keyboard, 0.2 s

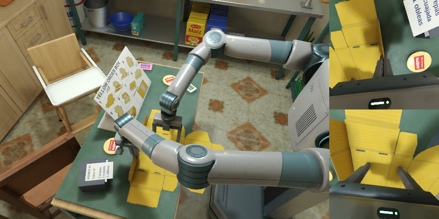R 28 975 555, -4 98 -20, 98 0 -18, 105. L -113 954 465, 8 100 -1, -98 8 18, 2. Base. Camera 1004, 2 79 61, 100 -2 0

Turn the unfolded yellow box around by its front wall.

L> x2
